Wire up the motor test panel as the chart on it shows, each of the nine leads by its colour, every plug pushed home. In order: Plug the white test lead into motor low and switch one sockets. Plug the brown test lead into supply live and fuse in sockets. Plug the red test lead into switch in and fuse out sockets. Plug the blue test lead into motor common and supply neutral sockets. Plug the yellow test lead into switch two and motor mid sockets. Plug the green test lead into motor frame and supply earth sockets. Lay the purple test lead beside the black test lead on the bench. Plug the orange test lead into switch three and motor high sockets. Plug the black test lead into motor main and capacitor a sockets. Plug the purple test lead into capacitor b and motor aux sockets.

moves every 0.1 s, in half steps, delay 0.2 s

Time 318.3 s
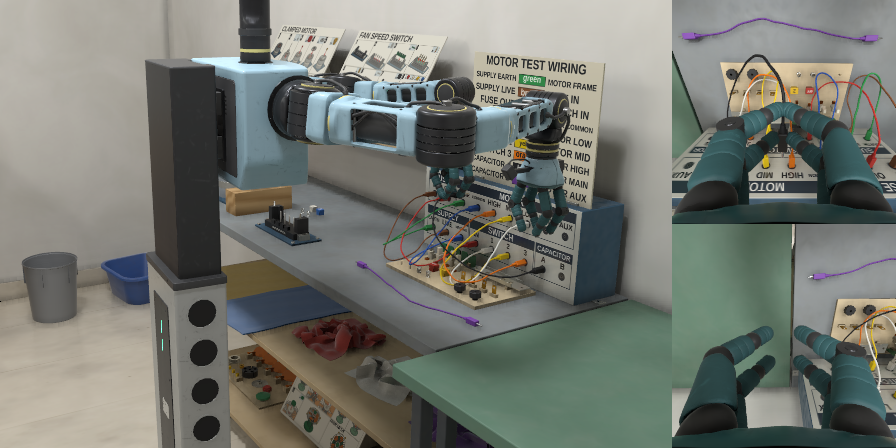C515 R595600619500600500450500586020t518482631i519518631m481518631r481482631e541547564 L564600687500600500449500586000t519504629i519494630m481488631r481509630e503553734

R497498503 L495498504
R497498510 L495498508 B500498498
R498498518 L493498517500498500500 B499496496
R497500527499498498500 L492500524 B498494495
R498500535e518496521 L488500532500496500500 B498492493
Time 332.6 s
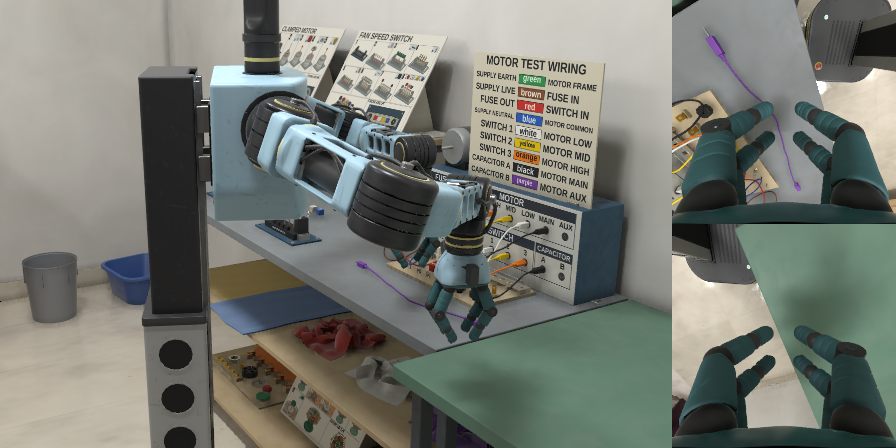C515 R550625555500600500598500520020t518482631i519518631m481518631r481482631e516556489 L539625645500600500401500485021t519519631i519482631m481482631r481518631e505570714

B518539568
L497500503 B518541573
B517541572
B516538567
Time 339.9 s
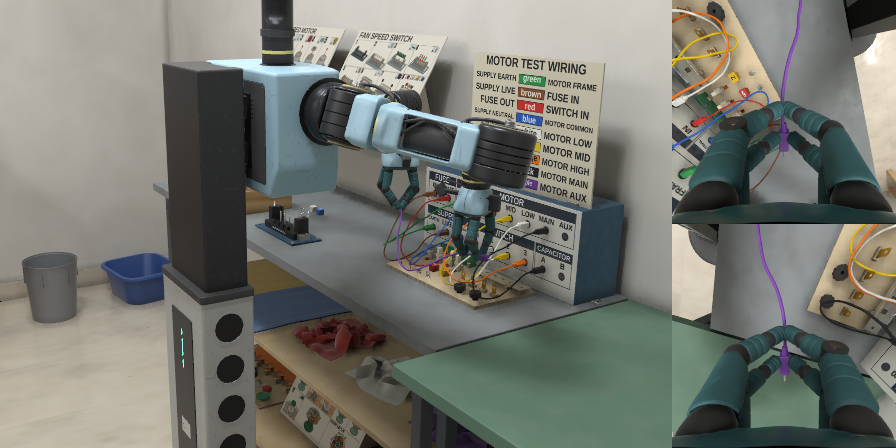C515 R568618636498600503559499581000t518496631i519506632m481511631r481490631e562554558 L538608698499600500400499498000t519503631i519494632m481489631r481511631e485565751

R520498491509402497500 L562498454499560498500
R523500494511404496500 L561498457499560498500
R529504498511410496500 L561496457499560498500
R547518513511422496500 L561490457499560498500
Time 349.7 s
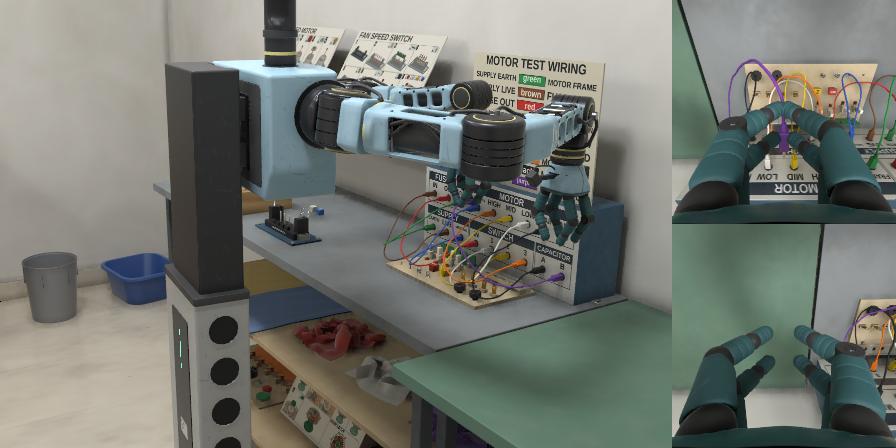C515 R603600605499600500450499587020t518482631i519518631m481518631r481482631e555548545 L571601674501600501450500587000t519503631i519494632m481489631r481511631e513555724

R505498573499488498500 L479498559501488502500 B498493478
R506498575500488500500 L477498561500488500500 B498493477
R504498577502488499500 L476498564500488500500 B497493476
R505498579502488499500 L476500564500488500500 B497494475
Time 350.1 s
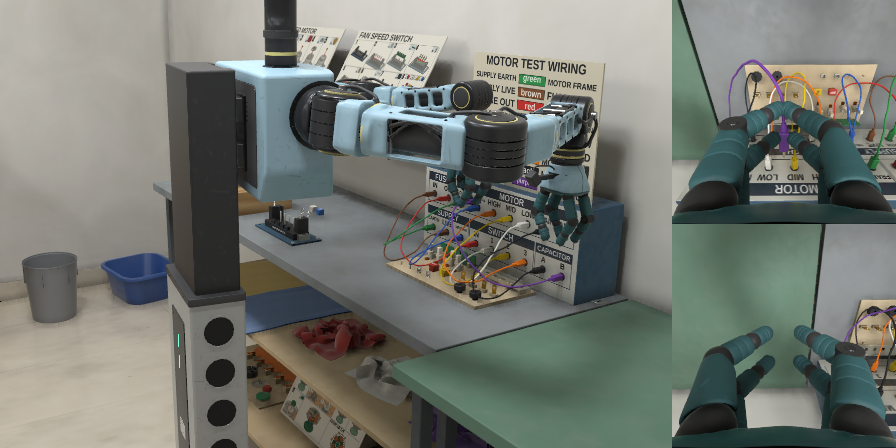C515 R603600605500600500450500586020t518482631i519518631m481518631r481482631e556548544 L571601674500600500451500587000t519503631i519494632m481489631r481511631e515555726

R504498582501488497500 L475500566500488500500 B497493475
R505498583499488498500 L476500568500488500500 B498493474
R506498583500488500500 L476498570501486502500 B498493474
R506498583500486500500 L478498568501486502500e466496546 B498493474
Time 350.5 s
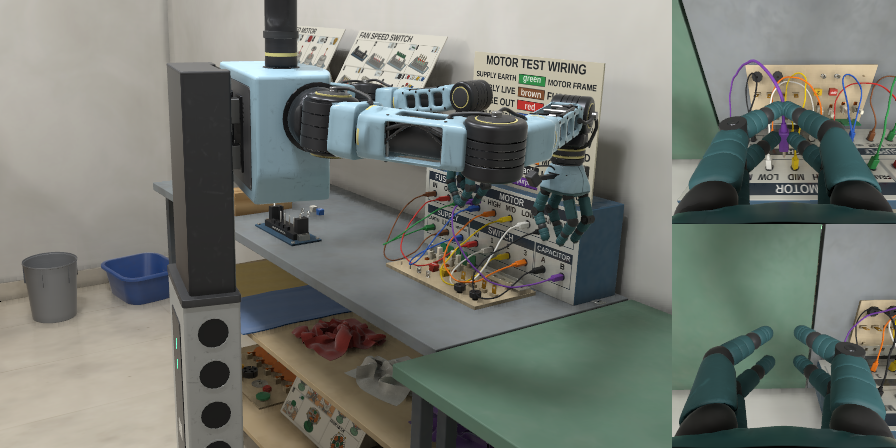C515 R602600605500600500450500586020t518482631i519518631m481518631r481482631e555549544 L571601673500600500451500587000t519503631i519494632m481489631r481511631e517556727

R505498585502486499500 L476498568501486502500e464494547 B497492475
R505498583501486497500 L474498569500488500500 B497492474
R505498583501488497500 L473498567500488500500 B497493474
R506498581501488497500e523494570 L475500566500488500500 B498493475
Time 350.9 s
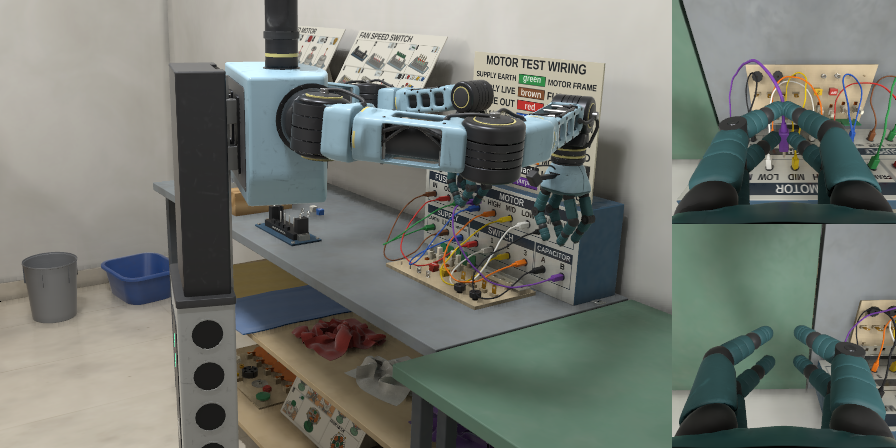C515 R603600605499600500450500586020t518482631i519518631m481518631r481482631e555549545 L571601673500600500450500587000t519503631i519494632m481489631r481511631e519556728

R506500583500488500500 L478500568501488502500 B498493476
R507500578500488500500 L479500565501488502500 B498493476
R506500576500488500500 L480500562501488502500 B497494476
R505498573501488497500 L479498559500488500500 B497494477
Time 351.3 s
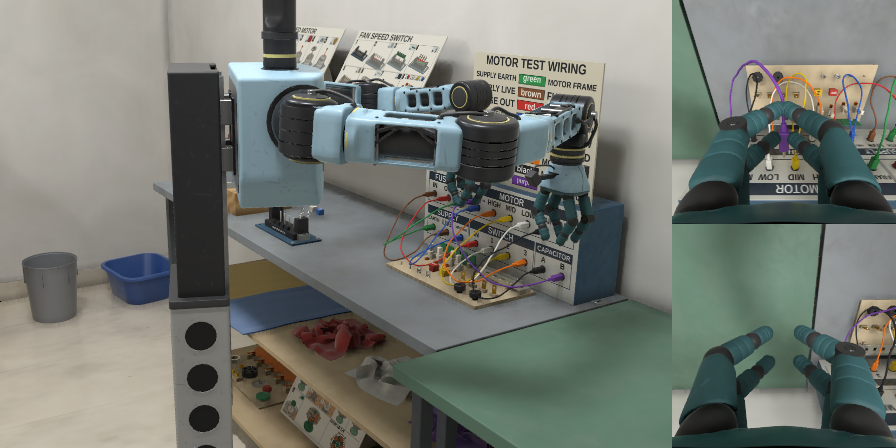C515 R602600605500600500450500587020t518482631i519518631m481518631r481482631e553548546 L571601673500600500451500587000t519503631i519494632m481489631r481511631e519556729

R502496571501488497500 L478498557502488499500 B498494478
R504498569501490497500 L480498556502488499500 B498494479
R506498564501490497500 L483500553500490500500 B498494480
R505500560500490500500 L484500550500490500500 B498495482
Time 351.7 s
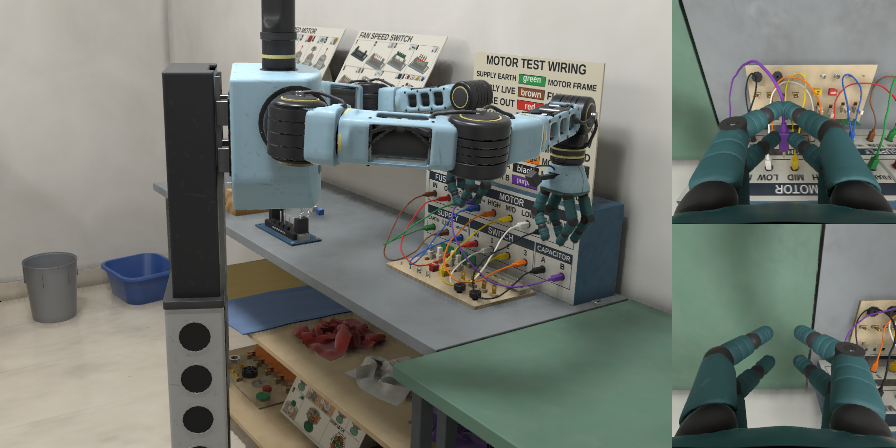C515 R602600605499600500450500586020t518482631i519518631m481518631r481482631e550548549 L571600673500600500451500587000t519503631i519494632m481489631r481511631e519556729

R503498554500490500500 L482498545500492500500 B499495483
R502498552500492500500 L483498542501492502500 B498496484
R502498548501494497500 L485498540501492502500 B498496485
R502498542501494497500 L485498535 B499496487
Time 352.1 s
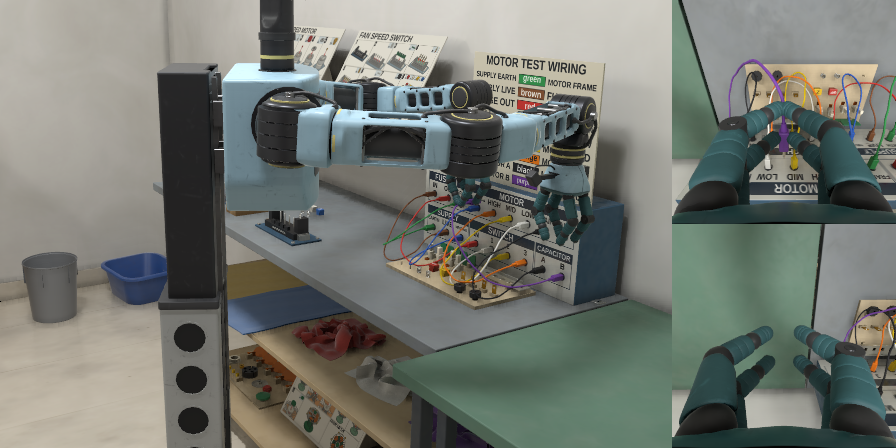C515 R602600605499600500449500586020t518482631i519518631m481518631r481482631e548548552 L571601674500600500450500587000t519503631i519494632m481489631r481511631e518556729

R501498538501494497500 L487498530502494499500 B499496488
R503500531500494500500 L491500527502494499500 B499497490
R501500527 L491500522 B499498491
R499498522499496498500 L492498518500496500500 B500498493
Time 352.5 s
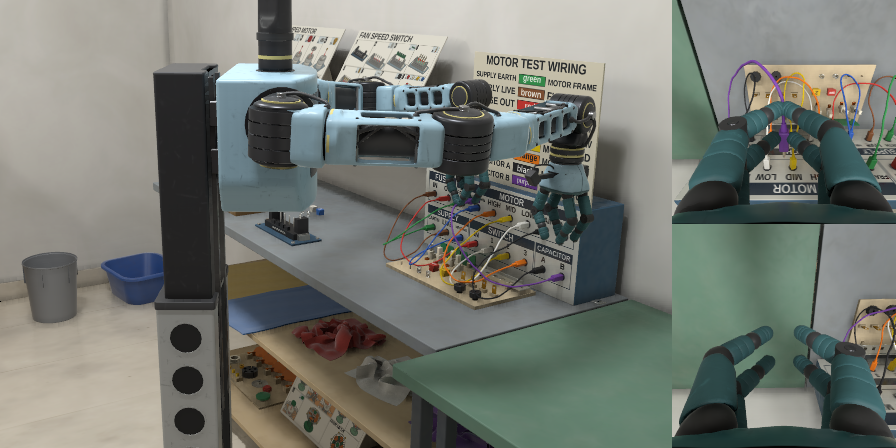C515 R602600606500600500450500586020t518482631i519518631m481518631r481482631e545548555 L570600674500600500450500587000t519503631i519494632m481489631r481511631e518555729

R498498518 L492498513 B500499495
R499498509 L495498508 B500499497
R498500505
hold
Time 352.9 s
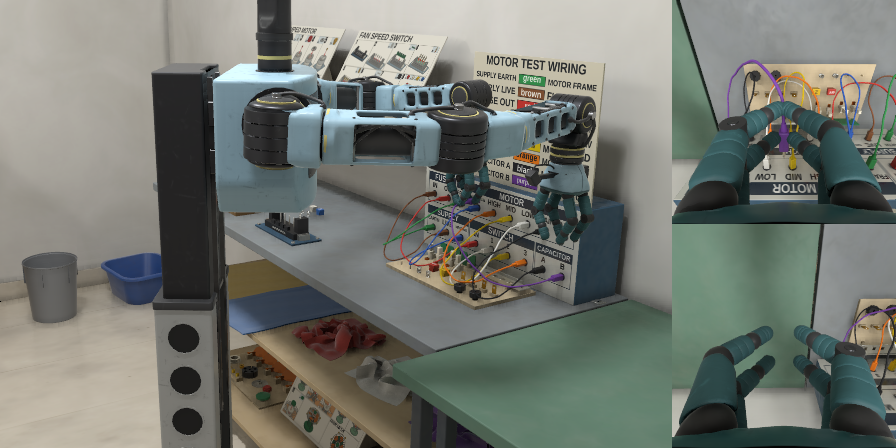C515 R603600606500600500449500586020t518482631i519518631m481518631r481482631e544548557 L571601674500600500450500587000t519503631i519494632m481489631r481511631e518555729

hold
hold
hold
hold
hold
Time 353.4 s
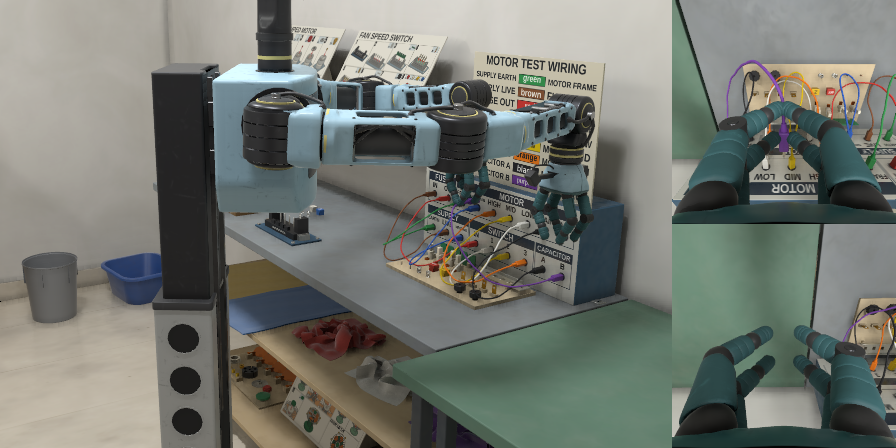C515 R603600607500600500449500586020t518482631i519518631m481518631r481482631e543548557 L570601675500600500450500587000t519503631i519494632m481489631r481511631e517554729

hold
hold
hold
hold
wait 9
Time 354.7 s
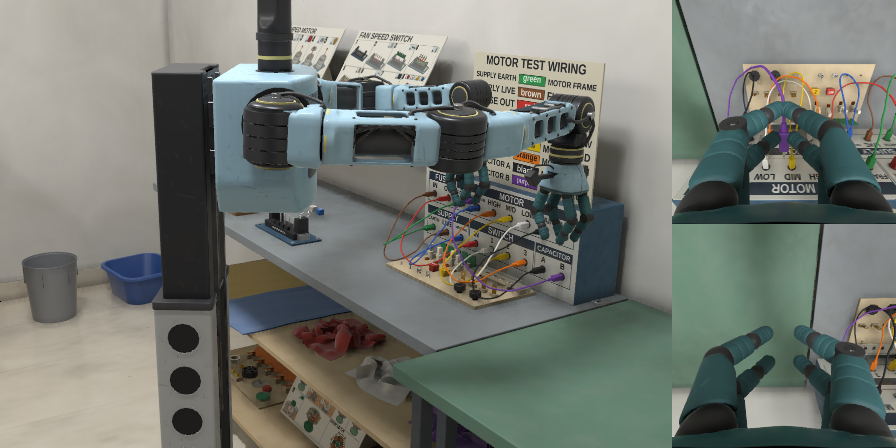C515 R603600607500600500449500586020t518482631i519518631m481518631r481482631e543548557 L570601675500600500450500587000t519503631i519494632m481489631r481511631e517554729

hold
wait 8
L517504483497500499500
R496500495 L543510465495500498500
L574518441492500495500
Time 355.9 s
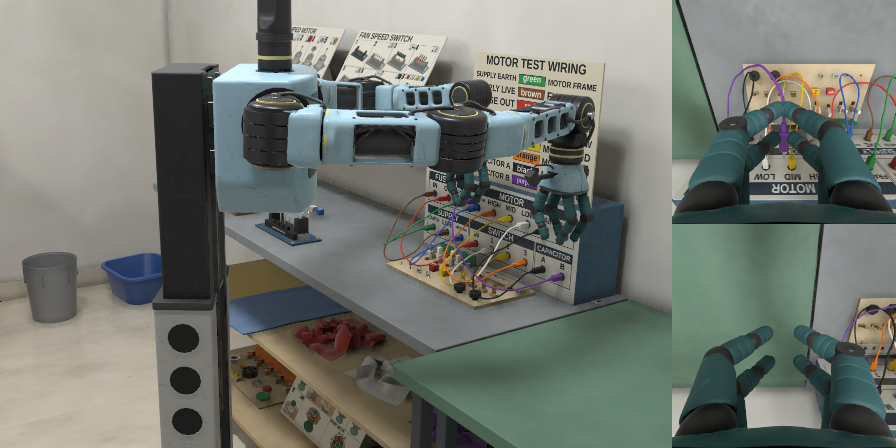C515 R603600607500600500449500586020t518482631i519518631m481518631r481482631e543548557 L570601675500600500450500587000t519503631i519494632m481489631r481511631e517554729

R497502492 L598522424489500493500
L613526412488500491500
L619528410488500490500
L610534422488500490500
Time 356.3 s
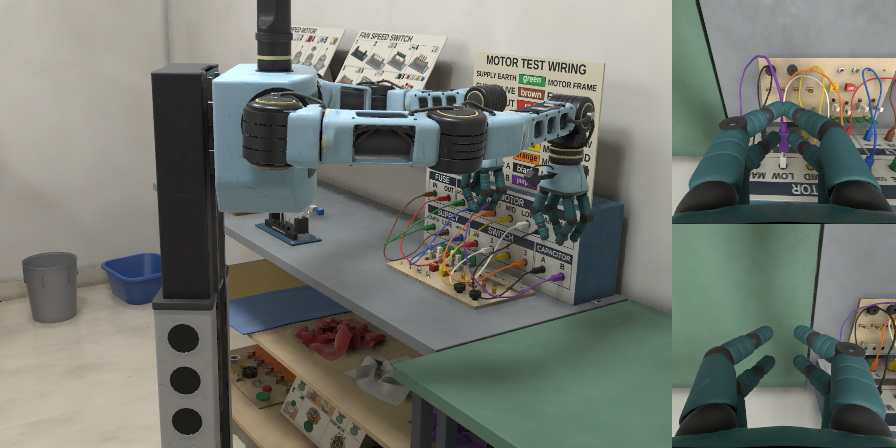C515 R603600606500600500449500586020t518482631i519518631m481518631r481482631e543548557 L581603667501600496450504587000t519503631i519494632m481489631r481511631e525557722

L597538439490498491500
L578542468493498492500
L560542489
L541536502
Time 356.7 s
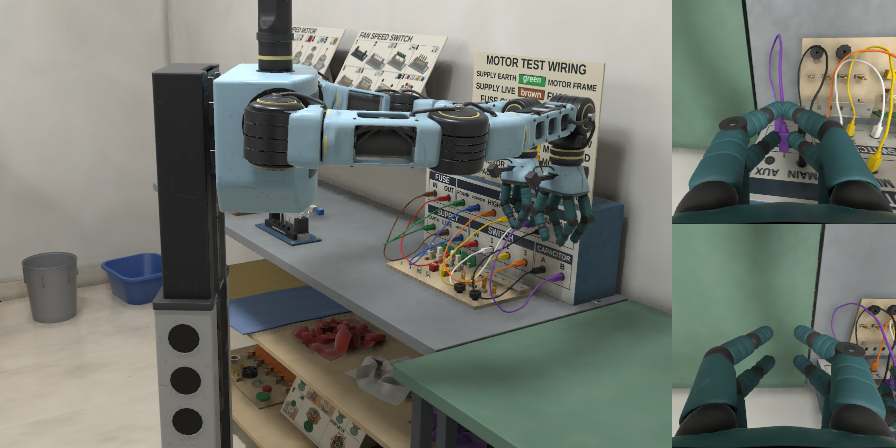C515 R603600606500600500449500586020t518482631i519518631m481518631r481482631e543548557 L599609654504599490450511586000t519503631i519494632m481489631r481511631e536560707

L525526506
L512514504
L504506501
L500502500
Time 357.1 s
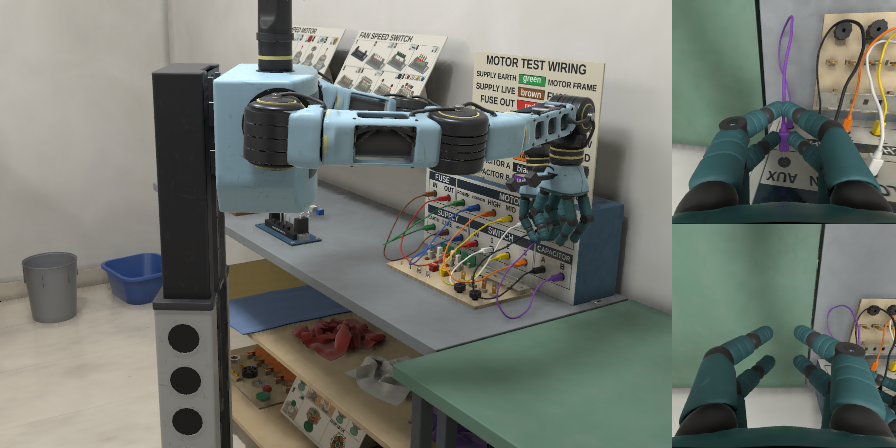C515 R603600606500600500449500586020t518482631i519518631m481518631r481482631e543548556 L608615653506599488450513586000t519503631i519494632m481489631r481511631e539562700

hold
hold
hold
hold
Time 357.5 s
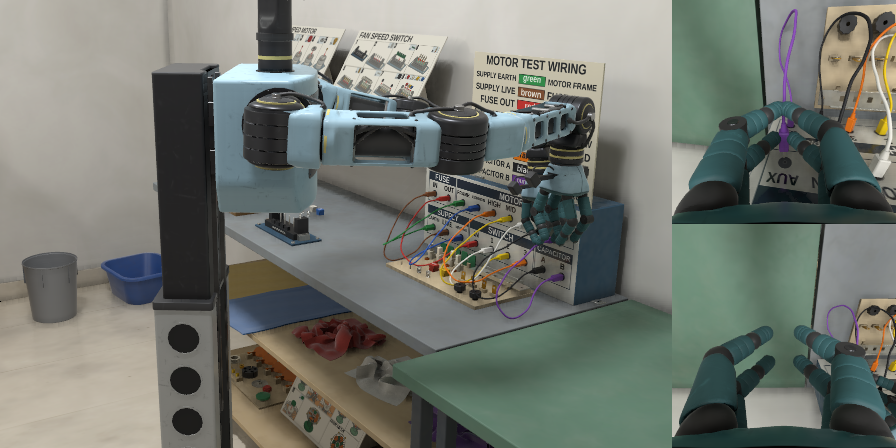C515 R603600606500600500449500586020t518482631i519518631m481518631r481482631e543548557 L609616654507599488450514586000t519503631i519494632m481489631r481511631e539562700

hold
R494498496 L496498495
L498498494
hold
R496500495
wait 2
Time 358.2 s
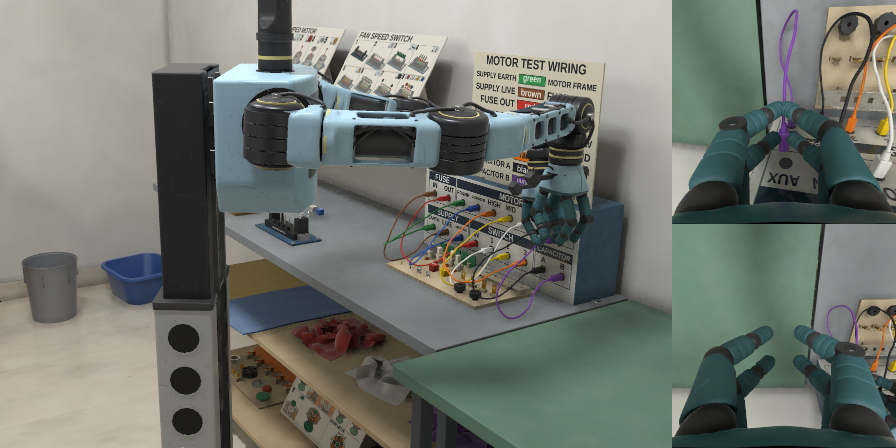C515 R602600606500600500449500586020t518482631i519518631m481518631r481482631e543548556 L609616653507599488450514586000t519503631i519494632m481489631r481511631e539562700

R497498499
L496498499
L497498503500502500500
L498498507
L502498510
L505498509
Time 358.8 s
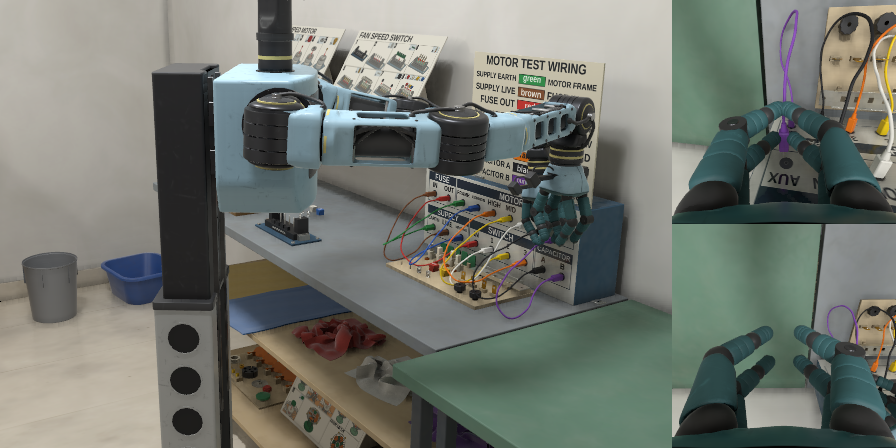C515 R602600606500600500449500586020t518482631i519518631m481518631r481482631e543548556 L609616653507599488450514586000t519503631i519494632m481489631r481511631e539562700

L509498507
L510498505
L510496505
L508496504
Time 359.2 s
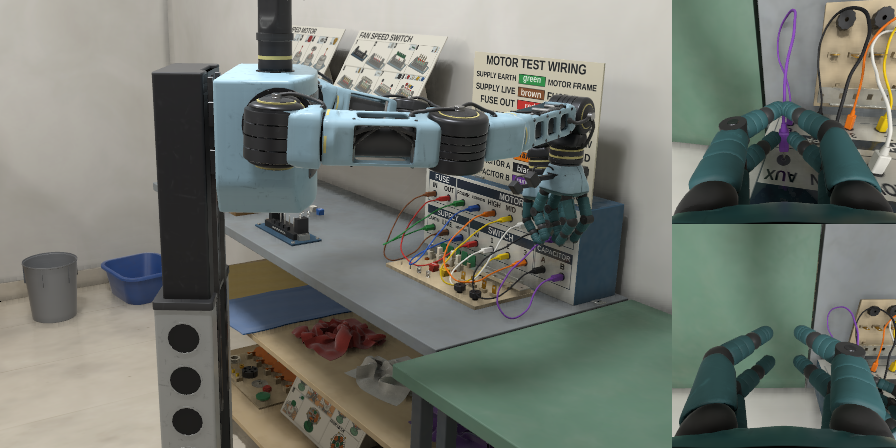C515 R602600606500600500449500586020t518482631i519518631m481518631r481482631e543548556 L610616655507599488451514586000t519503631i519494632m481489631r481511631e539562700

hold
hold
hold
L505498502
